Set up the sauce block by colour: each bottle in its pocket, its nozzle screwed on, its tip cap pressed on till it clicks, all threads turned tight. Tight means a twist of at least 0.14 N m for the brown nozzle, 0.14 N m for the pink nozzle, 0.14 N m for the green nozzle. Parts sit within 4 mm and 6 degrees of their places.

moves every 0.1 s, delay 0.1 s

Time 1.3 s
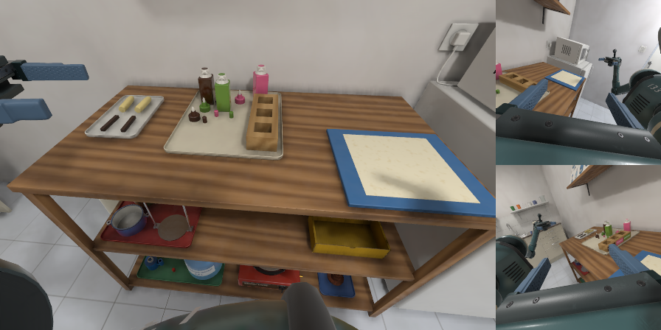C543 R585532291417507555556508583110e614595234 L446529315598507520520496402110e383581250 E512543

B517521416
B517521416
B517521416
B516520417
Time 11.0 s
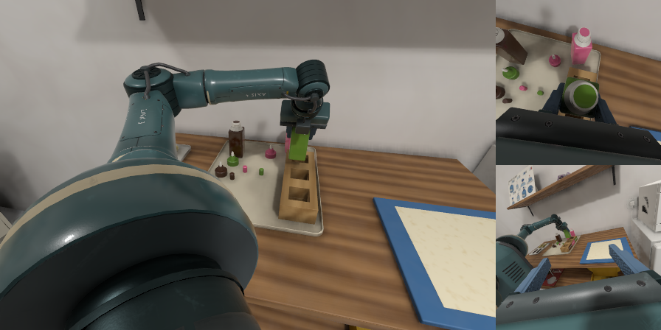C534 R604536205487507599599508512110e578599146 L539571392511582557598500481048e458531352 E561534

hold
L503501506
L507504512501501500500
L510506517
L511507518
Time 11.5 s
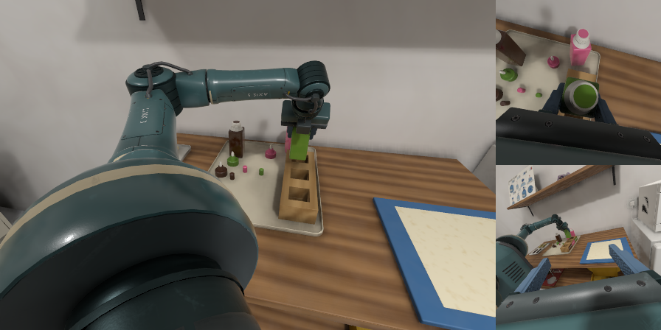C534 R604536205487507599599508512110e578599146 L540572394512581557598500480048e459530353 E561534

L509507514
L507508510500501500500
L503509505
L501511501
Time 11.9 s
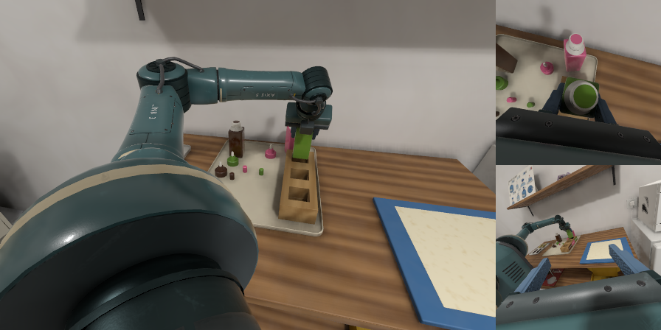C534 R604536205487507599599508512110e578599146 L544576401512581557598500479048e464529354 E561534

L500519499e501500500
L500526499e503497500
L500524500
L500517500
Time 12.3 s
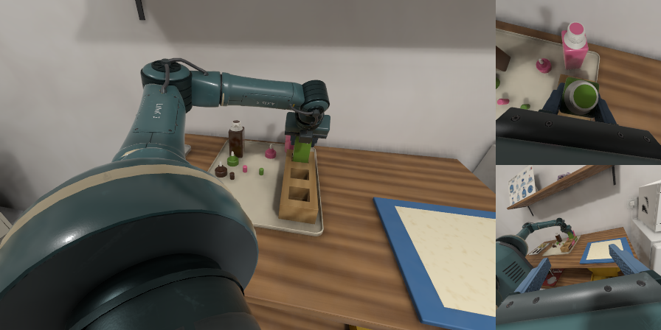C534 R604536205487507599599508512110e578599146 L544584401512581557598500479048e465528354 E561534

L500510499
hold
hold
L499503500500500500514
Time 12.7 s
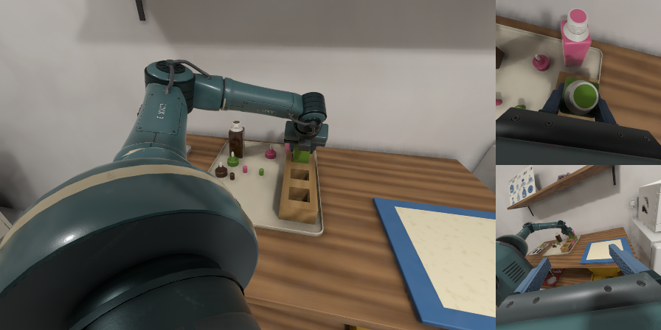C534 R604536205487507599599508512110e578599146 L544588401512581557598500479048e465529354 E561534

hold
hold
hold
L500498500
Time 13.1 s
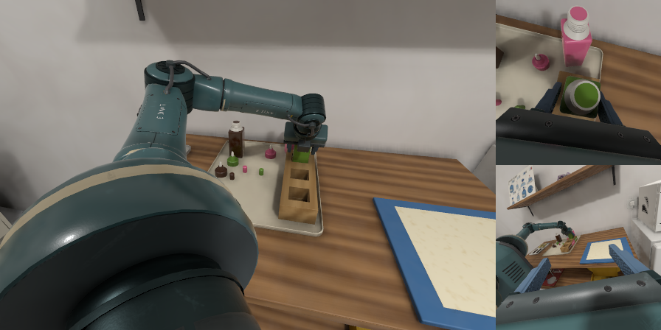C534 R604536205487507599599508512110e578599146 L544589401512581557598500479062e465529354 E561534

L500489500
L500476500
L500461501500502500500
L499451504500506500500
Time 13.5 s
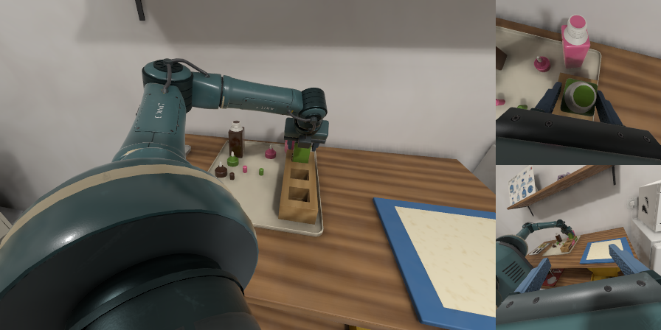C534 R604536205487507599599508512110e578599146 L544584401512581557598500479062e464528354 E561534

L495453514500518500500
L491463524500531499500
L489480528500538499500
L489493527501539499500
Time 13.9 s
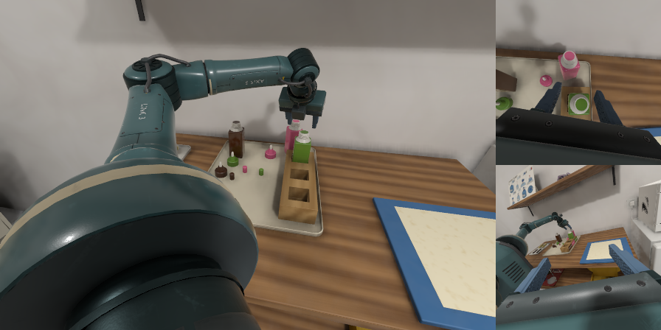C534 R604536205487507599599508512110e578599146 L542566406527581552590499456062e457529352 E561534

L490500525502538500500
L489501524502536499500
L489501523502535499500
L489507521501533499500e521494505
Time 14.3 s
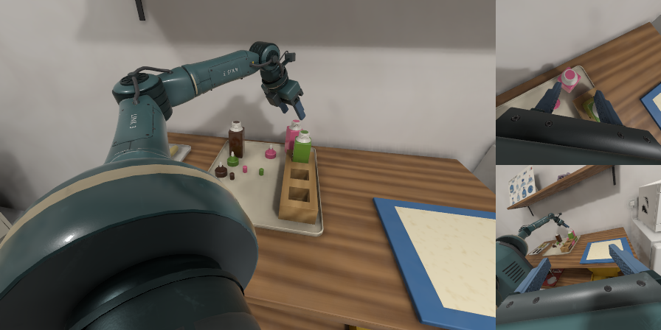C534 R604536205487507599599508512110e578599146 L537564417551580532554499416062e453533351 E561534

L490513518501529499500e529494507
L494517511501518499500e521497505
L498513504502508500500
L500510500
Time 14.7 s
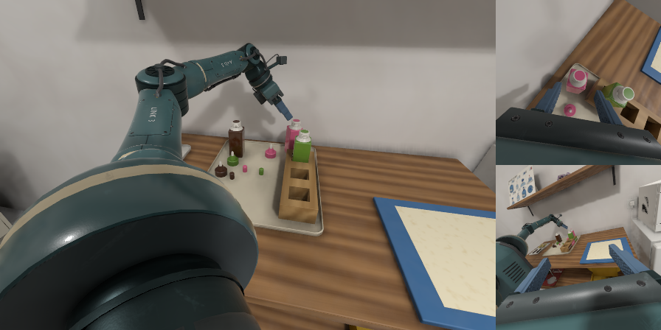C534 R604536205487507599599508512110e578599146 L534568424561579510518499402062e462530354 E561534

L500506500
hold
hold
hold
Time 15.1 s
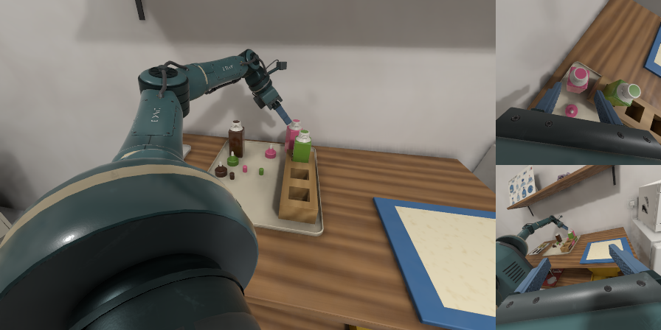C534 R604536205487507599599508512110e578599146 L534571424561579510516500401062e463531354 E561534

L505507501
L510515502e510499502
L515523503500501500500e518496503
L518527504500502500500e525498503
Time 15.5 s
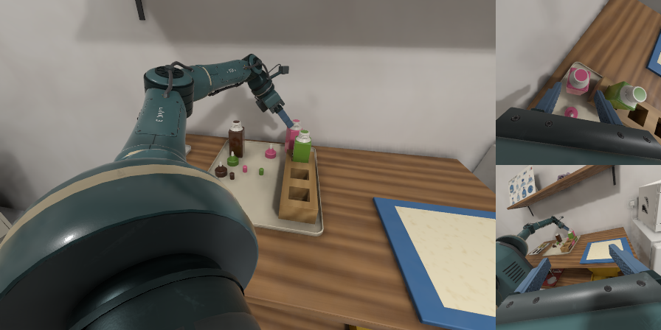C534 R604536205487507599599508512110e578599146 L536575425561579510516500401062e464531354 E561534

L519529504e527501503
L519528503e526503502
L515522502e521503501
L511516502e516504500
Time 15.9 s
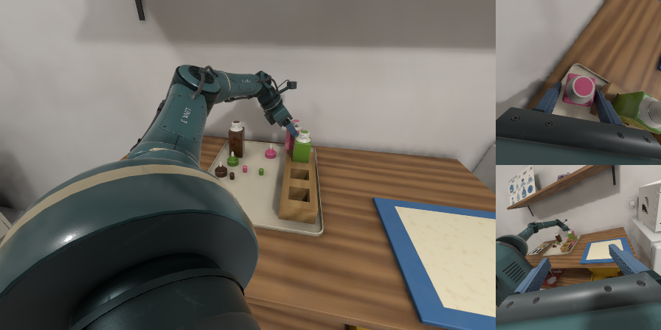C534 R604536205487507599599508512110e578599146 L544587426561579509515500401062e475531356 E561534

L505508501e508502500
hold
L500500500
hold
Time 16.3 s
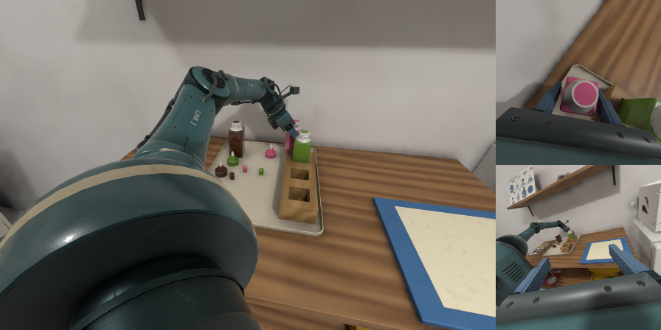C534 R604536205487507599599508512110e578599146 L546590427561579509515500401062e480532356 E561534

hold
L500500500500500500497
hold
L500500500500500500497
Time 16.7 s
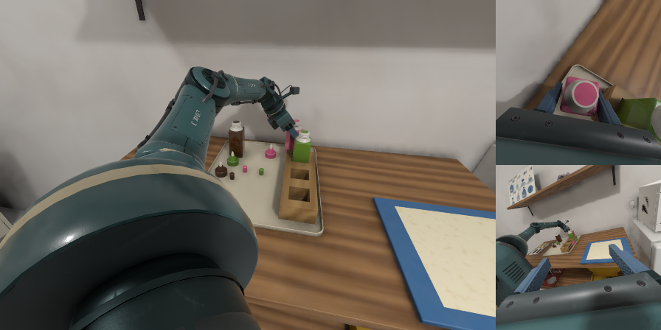C534 R604536205487507599599508512110e578599146 L546590427561579509515500401059e480532356 E561534

hold
L500499500500500500497
hold
L500500500500500500497
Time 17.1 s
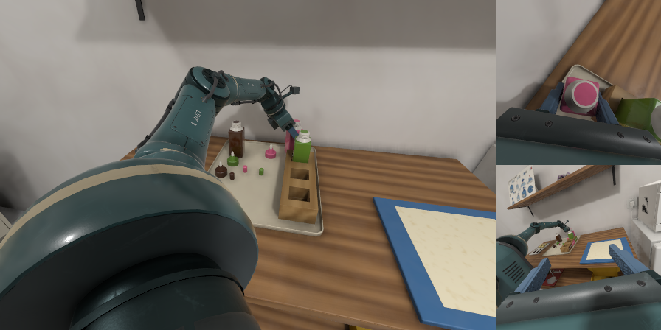C534 R604536205487507599599508512110e578599146 L546590427561579509515500401053e480532356 E561534

hold
L500500500500500500497
L500500500
L500500500500500500497
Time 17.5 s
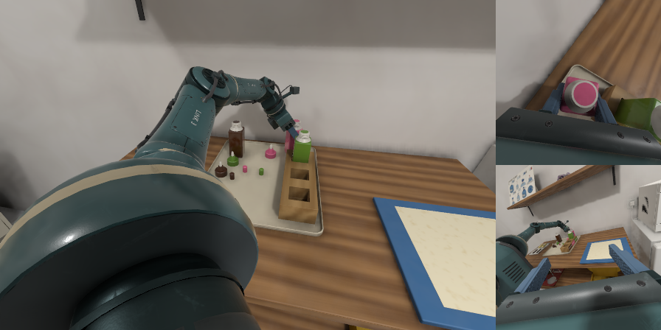C534 R604536205487507599599508512110e578599146 L546590427561579509515500401048e480532356 E561534

hold
L500499500
L500490500
L500478500
L501462499
L501452499500499499500
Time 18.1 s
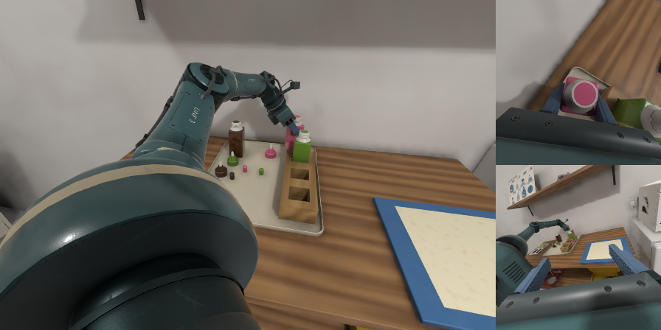C534 R604536205487507599599508512110e578599146 L546585427561579509515500401048e479530355 E561534

L500447496500497499500
L499448493500495500500
L499449486500490500500
L498453479500484500500e466471487
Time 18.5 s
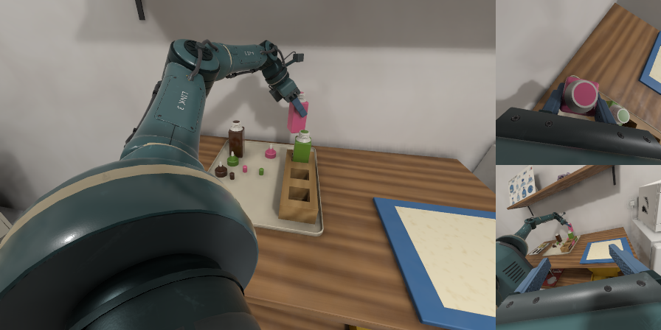C534 R604536205487507599599508512110e578599146 L546563425560579512520500402048e476521353 E561534

L497463473500479500500e460475484
L498474469500476500500
L498485467500475499500
L497491466500475499500
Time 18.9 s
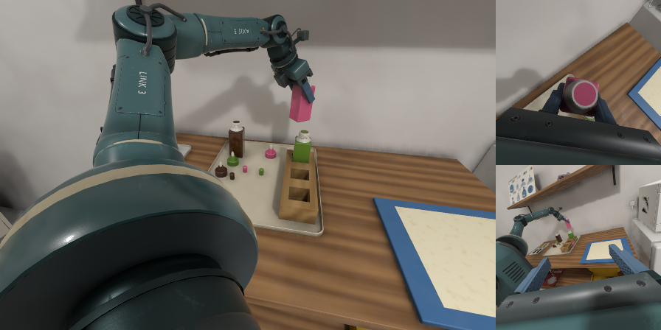C534 R604536205487507599599508512110e578599146 L545550413553579530549501413048e462509346 E561534

L495496466500476499500
L495498466500475500500e506457467
L495499465499475500500e510463469
L495500465499475499500e512471473
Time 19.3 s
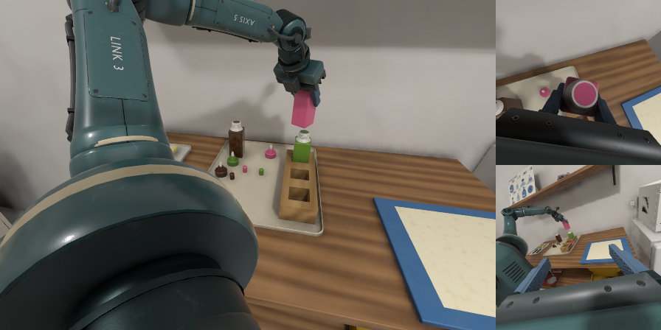C534 R604536205487507599599508512110e578599146 L543549399539579548577501436048e459493334 E561534

L495506466499475499500e514478478
L494515466499475500500e516484485
L495529470499478500500e516496499
L496540477500483499500e513508514
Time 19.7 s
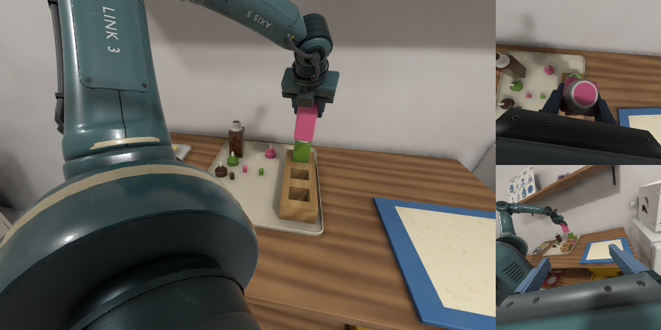C534 R604536205487507599599508512110e578599146 L540554385520579558594501466048e465482324 E561534

L498546486500489499500e509519525
L499541493500494499500e505524528
L499530497499498500500e501522522
L500517499e499515515
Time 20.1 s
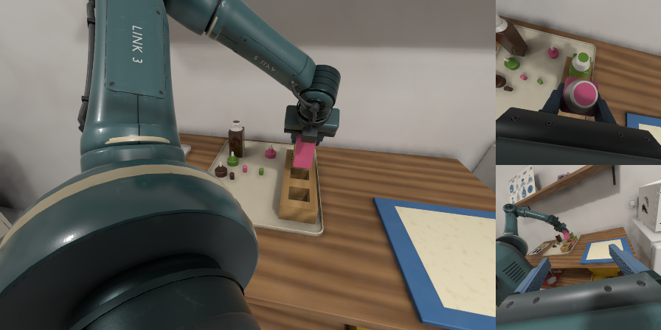C534 R604536205487507599599508512110e578599146 L540571380513579561598500480048e469488332 E561534

L500508499e497511509
L500504499e496509507
hold
hold
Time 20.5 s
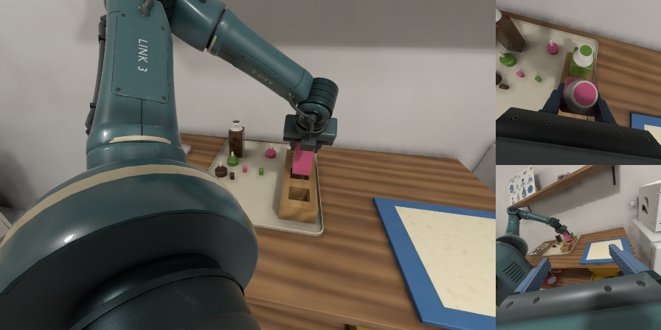C534 R604536205487507599599508512110e578599146 L540575379513579560598500479048e468494337 E561534

hold
L499500500
L498502500501499499500
L499506499
L500511499
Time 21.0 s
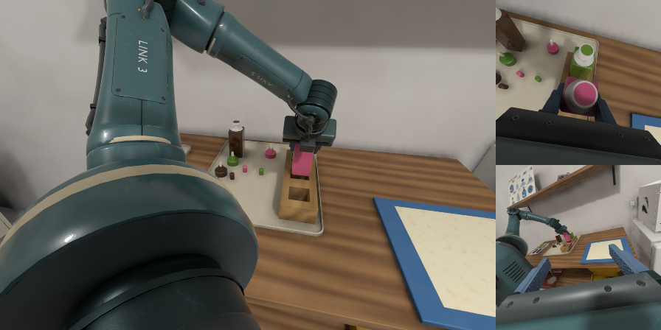C534 R604536205487507599599508512110e578599146 L539576380513578561598499480048e468494338 E561534

L500520500
L500526500
L500525499
L500518499
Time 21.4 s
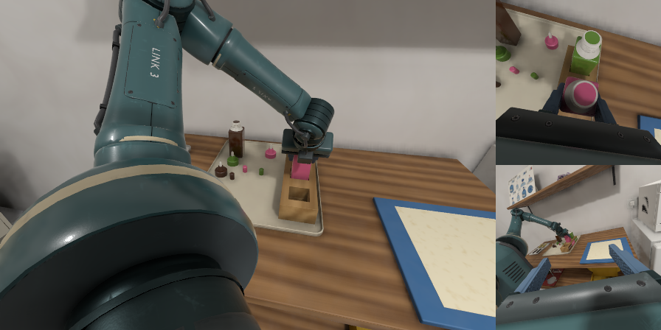C534 R604536205487507599599508512110e578599146 L539585380513578561598500480048e471497341 E561534

L500509499
L499503500
hold
L499503500499500500500
hold
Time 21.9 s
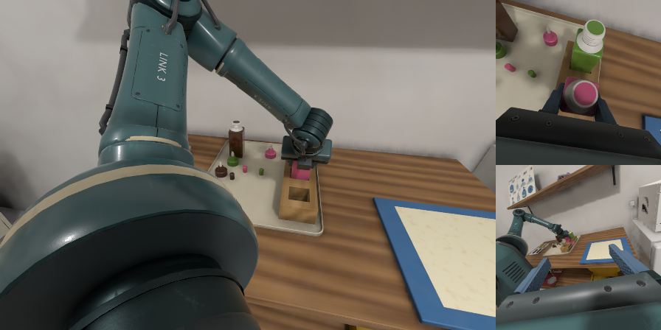C534 R604536205487507599599508512110e578599146 L539587380513578561598500480048e472499343 E561534

hold
L499504500499500500514
hold
hold
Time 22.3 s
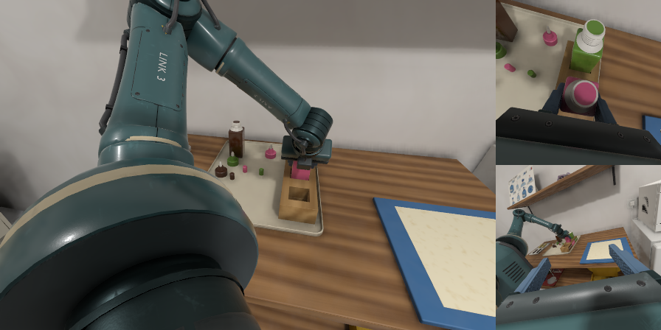C534 R604536205487507599599508512110e578599146 L539588380513579560598500480052e472499343 E561534

hold
L500498499
L500490500
L500479500e494489491
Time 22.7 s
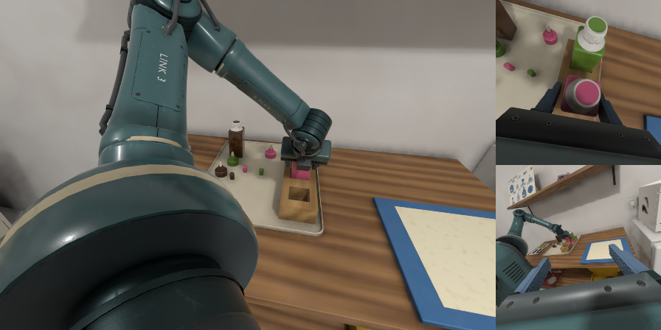C534 R604536205487507599599508512110e578599146 L539588379513579560598500480062e472500343 E561534

L500465500
L499455501e480490489
L491452507e468500493
L481458514500499500500e464504493
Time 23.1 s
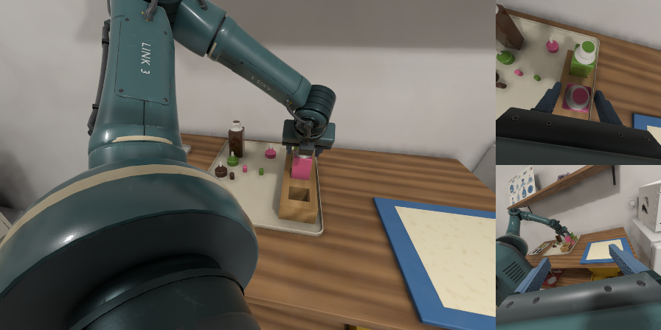C534 R604536205487507599599508512110e578599146 L539575380513579560598500480062e467495338 E561534

L467474524
L458490531500499501500
L453500535499498501500
L452502535e469511491
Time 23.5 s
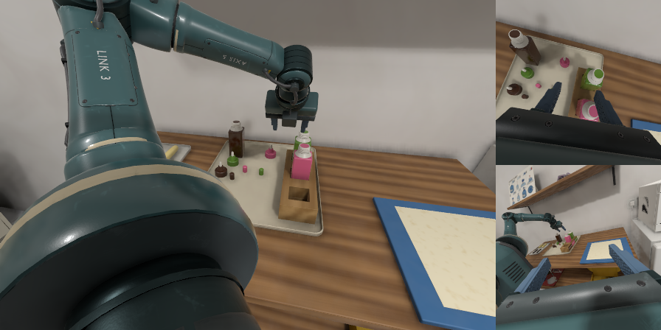C534 R604536205487507599599508512110e578599146 L527563388512579560598499480062e450499336 E561534

L452501535e474506488
L452500535500498501500
L452500535
L454501534
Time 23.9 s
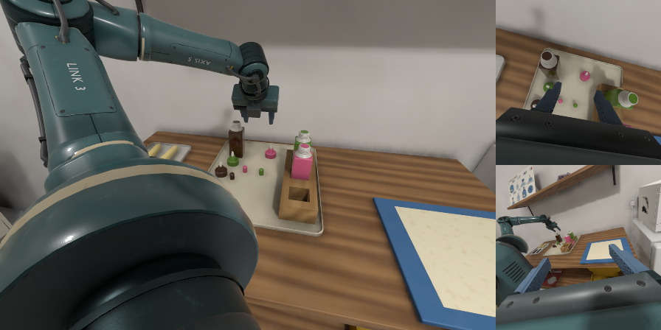C534 R604536205487507599599508512110e578599146 L507563403511580559598500482062e439503331 E561534

L463509527500499500500
L475517518
L488518509500499501500
L496513503
